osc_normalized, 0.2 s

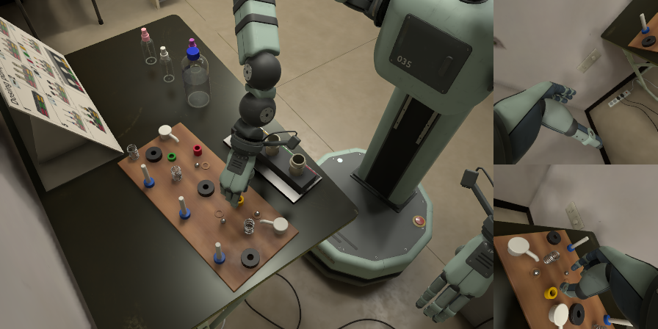R 558 -101 81, 0 -1 -100, 94 34 -1, 17, tips 13 18 105, 13 60 105, 5 36 62, -9 34 55. L 486 282 216, 0 0 -100, -100 0 0, 81, tips 13 10 103, 18 -89 104, 3 -89 105, -11 -90 102. Base. Camera 845 208 827, -39 -40 -83, -73 69 1

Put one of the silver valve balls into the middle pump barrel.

[0.169, -0.027, -0.067, 0.002, 0.009, -0.142, 0.63, 0.000, -0.014, 0.000, -0.003, -0.007, 0.000, 0.000, 0.000, 0.000, 0.000, 0.000, 0.000, 0.000, 0.000, 0.000, 0.000, 0.000, 0.000, -1.00, 0.000, 0.000, 0.000, 0.000, 0.000, 0.000, 0.000, 0.000, 0.000, 0.000, 0.000, 0.000, 0.000, 0.000, 0.000]
